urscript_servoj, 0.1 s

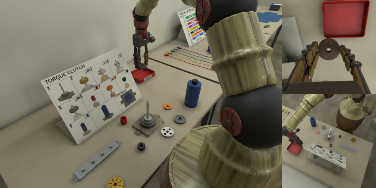R joints 32 43 20 60 0 57 -28, 665 -388 138, -1 1 -100, -6 -100 -1, 54. Torso joints 258. Base. Camera 31 339 638, 53 -60 -60, -76 -65 -2
servoj([0.5504, 0.7555, 0.3532, 1.0456, 0.0021, 0.9921, -0.4934])
rq_move(151)
set_torso([0.258])
set_base([0.000, 0.000, 0.0000])

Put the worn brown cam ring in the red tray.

servoj([0.5642, 0.9327, 0.2803, 0.8692, 0.0002, 1.0558, -0.4993])
rq_move(167)
